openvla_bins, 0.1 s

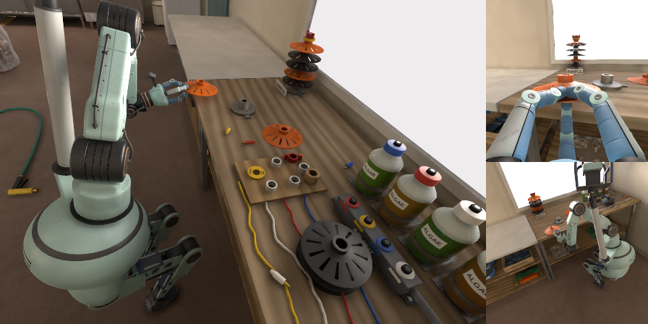R -245 -318 1010, 89 -38 26, 43 89 -17, 0, tips 0 -8 144, 6 2 144, -8 4 145. Base. Camera 1324, 10 -73 -67

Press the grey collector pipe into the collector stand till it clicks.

128 127 127 128 128 128 5 128 128 128 128 128 128 128 128 128 128 128 128
